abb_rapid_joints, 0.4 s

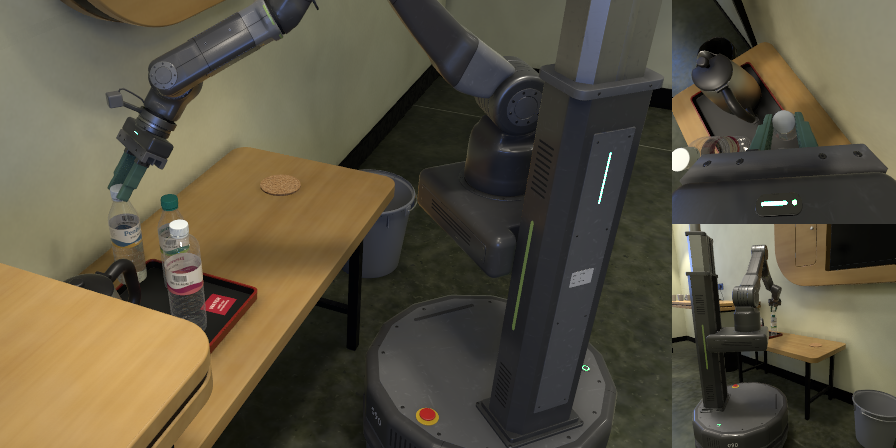R joints -79 55 62 28 32 135, 196 718 744, -14 58 -80, 97 25 1, 30. Torso joints 298. Camera -1026 803 1408, 78 -32 -53, -37 -93 2
MoveAbsJ [-79.4,55.4,62.1,28.3,31.6,134.6], vmax, fine, tool0;
g_MoveTo 30.0;
Set_torso [297.7];

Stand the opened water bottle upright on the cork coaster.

MoveAbsJ [-71.7,51.4,70.0,32.2,28.3,129.9], vmax, fine, tool0;
g_MoveTo 1.5;
